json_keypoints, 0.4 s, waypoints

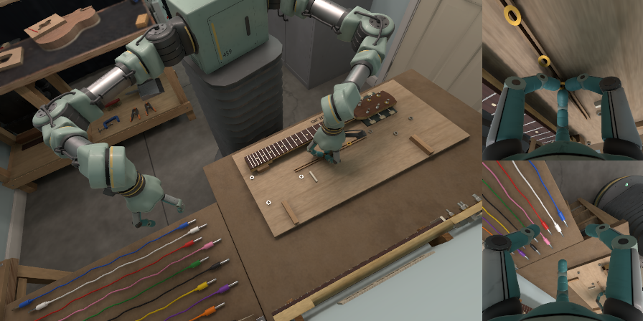R 421 -484 164, 0 0 -100, -36 93 0, 80, tips 0 -48 147, 42 24 147, -42 24 147. L 516 47 24, 0 0 -100, 99 -16 0, 10, tips 0 13 132, 11 -6 132, -11 -6 133. Base. Camera 779 -344 739, -51 17 -84, 55 82 -16
{"right": {"points": [420.2, -484.0, 284.0, 438.7, -530.4, 164.1, 402.6, -437.2, 164.0], "thumb": [0.0, -47.8, 146.5], "index": [41.6, 23.9, 146.7], "middle": [-41.8, 24.0, 146.8]}, "left": {"points": [516.1, 46.6, 144.3, 530.9, 44.4, 24.3, 501.4, 49.1, 24.3], "thumb": [0.0, 12.9, 131.8], "index": [11.5, -6.5, 131.9], "middle": [-11.2, -6.3, 132.7]}, "base": [0.0, 0.0, 0.000]}

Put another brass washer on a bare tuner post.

{"right": {"points": [419.9, -484.0, 284.2, 438.4, -530.4, 164.2, 402.5, -437.3, 164.2], "thumb": [0.0, -48.0, 146.5], "index": [42.0, 24.0, 146.7], "middle": [-41.7, 23.7, 146.8]}, "left": {"points": [511.2, 90.2, 192.1, 521.2, 88.9, 72.1, 501.5, 92.0, 72.1], "thumb": [0.0, 10.3, 130.0], "index": [6.8, -3.6, 128.9], "middle": [-6.5, -4.2, 130.0]}, "base": [0.0, 0.1, 0.000]}
